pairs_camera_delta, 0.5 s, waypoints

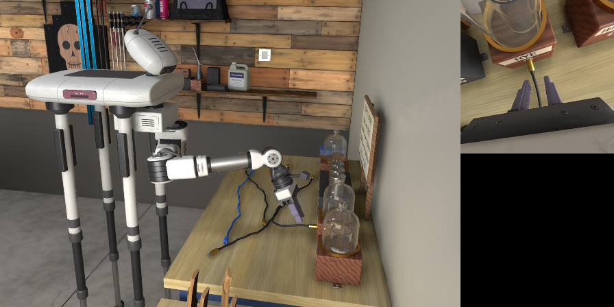R 230 210 1426, 43 89 16, -28 30 -91, 28. Base. Camera 728, 1 -95 -32

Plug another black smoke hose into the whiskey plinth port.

position x=-47 y=-9 z=-15 rotation rx=+0.2 ry=+20.1 rz=+6.3 grip=+3 | base forward=+0 left=+0 turn_left=+0.0
